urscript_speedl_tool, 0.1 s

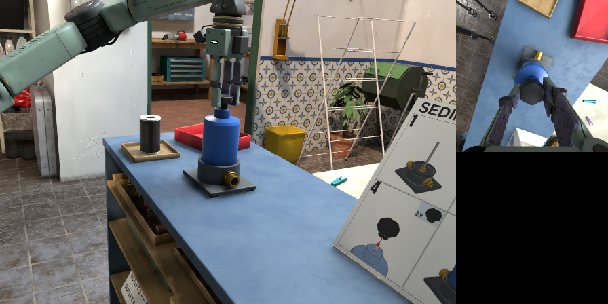R 0 165 878, 0 100 0, 59 0 80, 39. Base. Camera 371, 2 32 95, 100 -7 0

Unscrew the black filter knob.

speedl(in_tool([0.000, 0.000, 0.000, 0.00, 0.00, -2.02]), a=5)
rq_move(193)
set_base([0.000, 0.000, 0.00])
